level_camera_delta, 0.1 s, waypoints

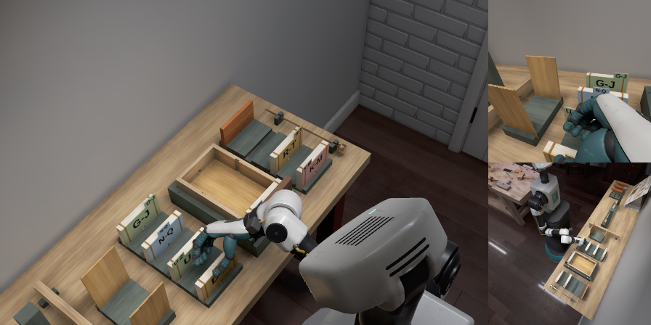R -147 1151 643, -42 73 -54, -83 -7 55, 33, tips 15 23 124, 21 71 125, 4 71 125, -13 71 121, -28 73 109. Base. Camera 2123, -4 78 63, 100 6 0

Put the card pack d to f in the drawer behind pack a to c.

R500535500499500500499t500500500i500500500m500501500r500500500l500500500 B500500500
